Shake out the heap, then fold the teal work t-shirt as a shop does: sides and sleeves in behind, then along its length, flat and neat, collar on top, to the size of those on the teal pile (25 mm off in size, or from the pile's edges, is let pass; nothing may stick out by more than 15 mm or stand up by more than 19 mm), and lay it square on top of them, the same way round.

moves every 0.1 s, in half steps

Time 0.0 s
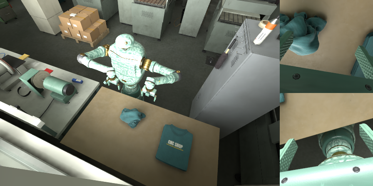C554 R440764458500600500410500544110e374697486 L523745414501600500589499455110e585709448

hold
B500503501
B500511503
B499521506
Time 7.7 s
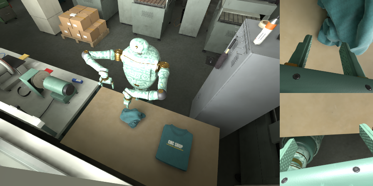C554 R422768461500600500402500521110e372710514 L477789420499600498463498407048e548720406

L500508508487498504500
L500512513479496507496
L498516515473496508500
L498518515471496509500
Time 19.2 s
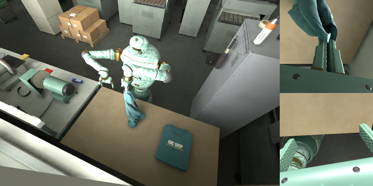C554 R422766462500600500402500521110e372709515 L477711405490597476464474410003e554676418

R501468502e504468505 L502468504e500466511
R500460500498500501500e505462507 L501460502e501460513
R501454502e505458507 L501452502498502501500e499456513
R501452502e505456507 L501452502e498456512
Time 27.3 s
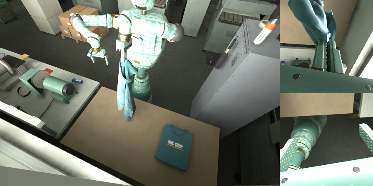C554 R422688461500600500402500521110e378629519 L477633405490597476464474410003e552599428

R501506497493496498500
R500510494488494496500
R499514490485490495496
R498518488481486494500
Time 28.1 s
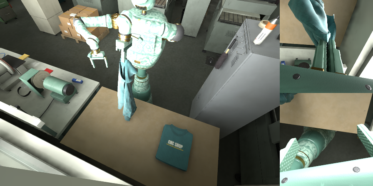C554 R421695457510597479401511505103e375639529 L477633405490597476464474410003e553599428

R499520485476484492500
R499520485476484493500
R500520487478486493496
R500520487478486491500
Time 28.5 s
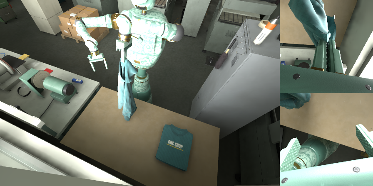C554 R421700453520591464402517488099e375643536 L477633405490597476464474410003e553599428

R499520485478484491500
R500520487478484491500
R502520487478486491496
R500520487476486492500
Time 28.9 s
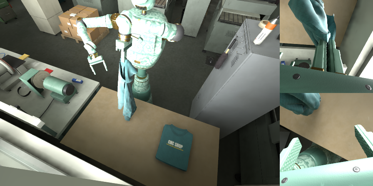C554 R421705450530583454405520475095e375646541 L477633405490597476464474410003e553599428

R500520487476484492500
R500518487478484491500
R500518489478484491496
R500518489478484491500
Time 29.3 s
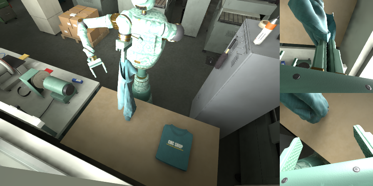C554 R421710447543570444411521459091e375649544 L477633405490597476464474410003e552599428

R500520489478484491500
R500520489476484493500
R499518490476486493497
R500518489476484492500
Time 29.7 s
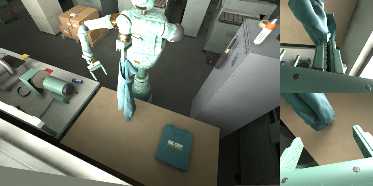C554 R421714444554557438418519446088e376655544 L477633405490597476464474410003e552599428

R500518489476484492497
R500516489476484493500
R500516489478484493500
R500518489478484491500e521560495
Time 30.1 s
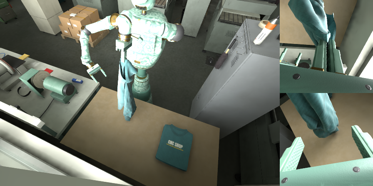C554 R421718442565543437427513433085e379664542 L477633405490597476464474410003e553599428

R500518489476486492497e528568494
R499518492478486491500e530564489
R500516494478486491500e530558483
R502516493480486492500e531552481
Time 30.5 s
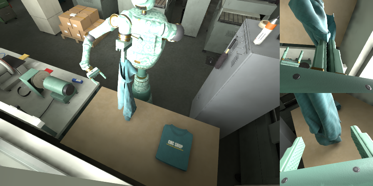C554 R420722440574527439436506424082e385678540 L477633405490597476464474410003e552599428

R500514494483488495500e531546479
R501510496488492496500e524534483
R501506497493496498497e516522490
hold
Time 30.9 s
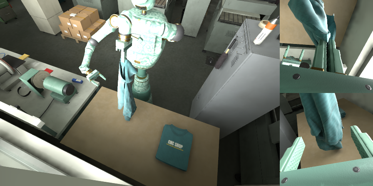C554 R420724439579519442441500419082e390686536 L477633405490597476464474410003e553599428

hold
R501500502
hold
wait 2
L501498502500504500500
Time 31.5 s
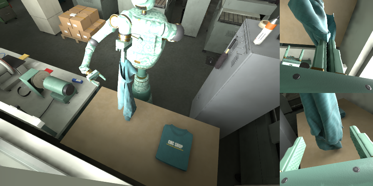C554 R420725439579519442441500419079e390687536 L477633405490597476464474410003e552599428

L501498502499508498500
L500498500499514498500
L498500501501520497500
L498500501501526496500
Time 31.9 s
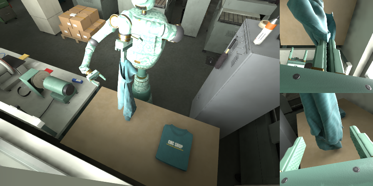C554 R420725439579519442441500419079e390686536 L477633405489597478454475415003e552601427

L497498499501528496500
L497498499501530496500
L498500501501530496500
L500498500501532496500
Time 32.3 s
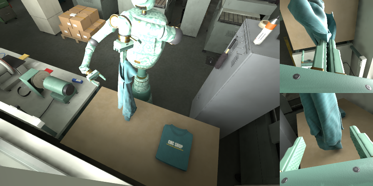C554 R420725439579519442441500419079e390686536 L476633404488597481435478427003e551603426

L500498500501530496500
L498500501501530496500
L498500501501530496500
L498498501501532496500
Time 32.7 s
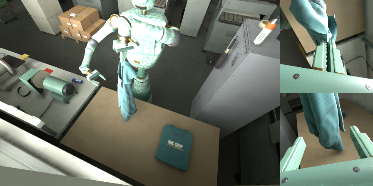C554 R420725439579519442441500419079e390686536 L476633404488598484421481442003e550606425

L498498501501532496500
L498498501499530496500
L500500500499530496500
L500500500501530496500
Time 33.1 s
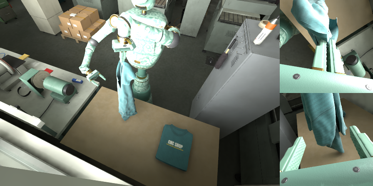C554 R420725439579519442441500419079e390686536 L475633404488598487408484465003e548608424

L500500500501530496500
L498498501501530496500
L498498501501530496500
L500500500501530496500
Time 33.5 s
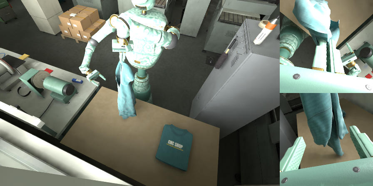C554 R420725439579519442441500419079e390686536 L475633404489599491402488487003e545609424

L501500502501532496500
L500498500501530496500
L498498501501530496500
L498498501501530496500
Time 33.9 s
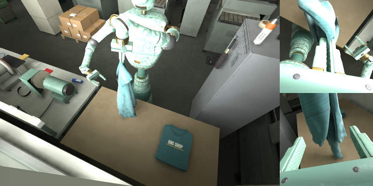C554 R420725439579519442441500419079e390686536 L474633404491599494401491507003e543611425

L500500500501532496500
L500500500501530496500e491496505
L500498500501530496500
L500496500501530497500
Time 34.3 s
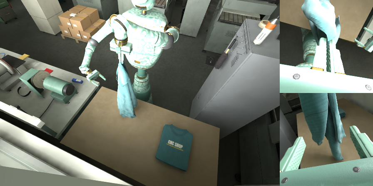C554 R420725439579519442441500419079e390686536 L474633403494600497406495533003e540610426

L498498501499530498500e491490505
L498500501499530496500
L500498500501532496500
L500498500501532496500e488492508
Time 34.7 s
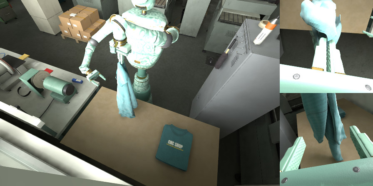C554 R420725439579519442441500419079e390687536 L474633403496600499416497554003e538610427

L500498500501530496500
L500498500501528496500
L500498500499524498500e491490505
L500498500499516498500
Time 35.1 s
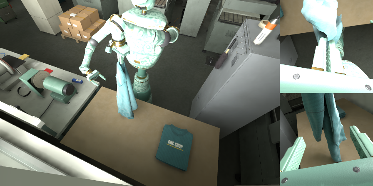C554 R420725439579519442441500419079e390687536 L473633403499600500429500570003e536608429

L503498501499510498500
hold
hold
hold
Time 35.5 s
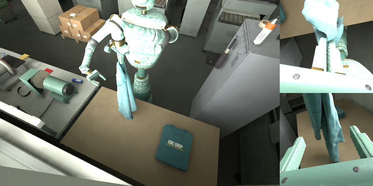C554 R420725439579519442441500419079e390687536 L474633403500600499432501573003e535608429

hold
hold
hold
hold
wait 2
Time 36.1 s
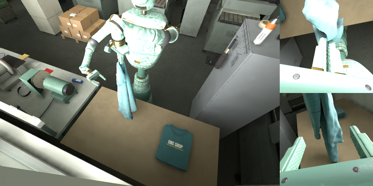C554 R420725439579519442441500419079e390687536 L474633403500600499432501573003e535608429

hold
hold
hold
hold
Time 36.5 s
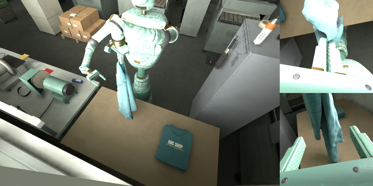C554 R420725439579519442441500419079e390687536 L474633403500600499432501573003e535608429

hold
hold
hold
hold
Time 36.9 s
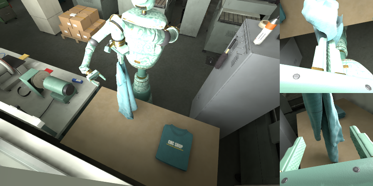C554 R420725439579519442441500419079e390686536 L474633403500600499432501573003e535608429

hold
hold
R504502499 L501498502500502500500
R505506496500498500500 L501498502500506500500
R509512495e513516489 L501496504498510501500
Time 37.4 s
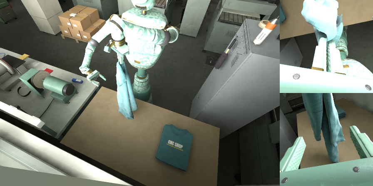C554 R421726438579519442441500419079e391687536 L473633403500600499433501574003e535608429

R513518493501498502496e517520488 L503496503496512501500
R516524492501496502500e520522484 L503496503496514501500
R518526490501496504500e523526481 L504496505496516499500
R518526490503496503500e527526480 L504496505496518499500e506494500
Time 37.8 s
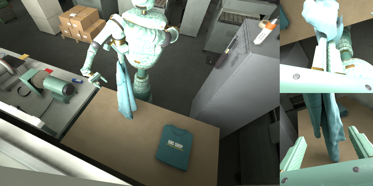C554 R424730436581520445443499418075e395692532 L474633404500600496441503581003e537608428

R518528490503496503496e526524478 L501496504496518499500
R518528490501496504500e528522477 L501494504496518501500
R518526490501496502500e528522477 L504496505496518501500e510496499
R518528490501496502500e527520476 L504496505496518501500
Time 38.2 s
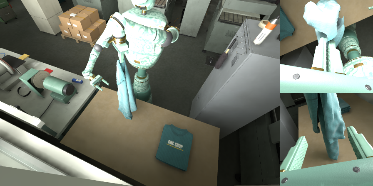C554 R428737434582522448446500416071e402697527 L474632404499600494453505588003e539607428

R518528490501496504496e527516476 L502494506496518501500
R518526490501496504500e523512475 L502494506496518499500
R518528490503496503497 L502496506496516499500
R518528490503496503500 L502496506496518499500e510496499
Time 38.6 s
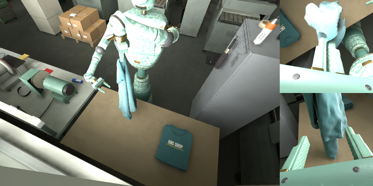C554 R431742432583524450449499414064e407700521 L474632405498600491464508593003e540608427

R519526487501496504500 L501496504496518501500
R518528490 L503496503496518501500
R518528490501496504496 L504496505496518501500
R516524490 L502496506496516499500e506498500
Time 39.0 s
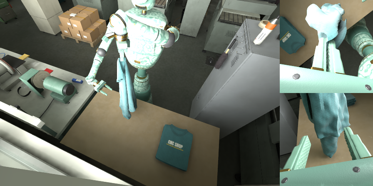C554 R435749429584527453452499412060e411700514 L475631406495599488478511597003e542608426

R512520492503498501500 L501496504497512499500
R507514495503498501500 L501496504498508501500e507492502
R506508498501498502500 L501496504498506501500e507490502
R504504499 Le503494501
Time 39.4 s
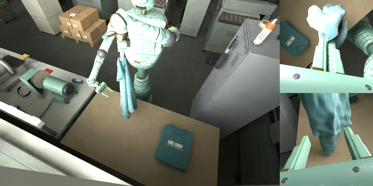C554 R437753427585528455453500412060e413700510 L475631406495599487485512598003e543607426

L501500502500502500500
hold
hold
hold
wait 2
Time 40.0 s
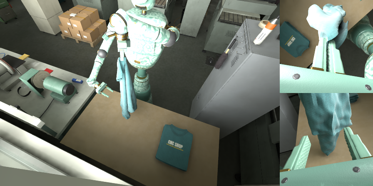C554 R437753427585528455453500411060e414700510 L475631406495599487486512598003e543607426

hold
hold
hold
hold
hold
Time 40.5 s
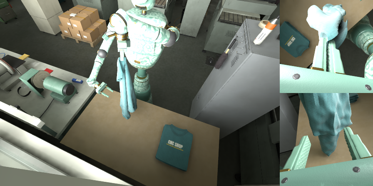C554 R437753427585528455453500412060e414700510 L475631406495599487486512598003e543607426

hold
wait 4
R507498502500502500500
R516496503499504498497
R527490505497508497500
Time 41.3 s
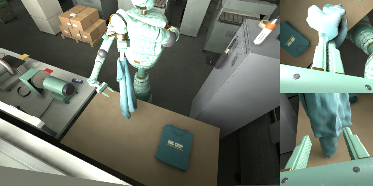C554 R440752427584527453451500413057e414701512 L475631406495599487486512598003e543607426

R539488508496514495496
R550486510495518493500
R559484511494518494496
R559482511494518494500
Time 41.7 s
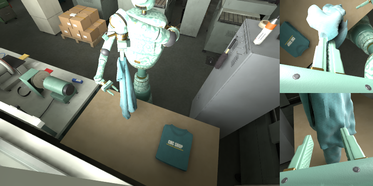C554 R451749429578522442441499420049e416707525 L475631407495599487486512598003e543607426

R559482511493520492497
R559482511493520492500
R557482512493518492497e534518548
R553484511495516493500
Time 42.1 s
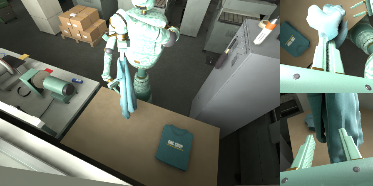C554 R463745432570515430430499429043e423712537 L475631407495599487486512598003e543607426

R546488509495514493500
R532490506496510495500
R518494504497506499500
R509496501497504499500
